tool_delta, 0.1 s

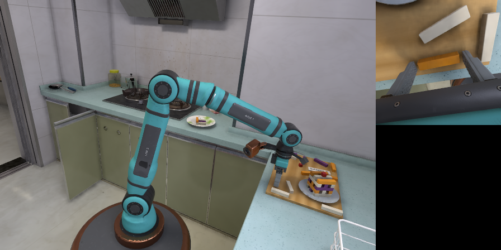R 444 618 873, 0 100 0, -42 0 -91, 83. Base. Camera 1030, 2 39 92, 100 -6 0

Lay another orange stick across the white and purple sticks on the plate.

R500500500500500500497 B500500500
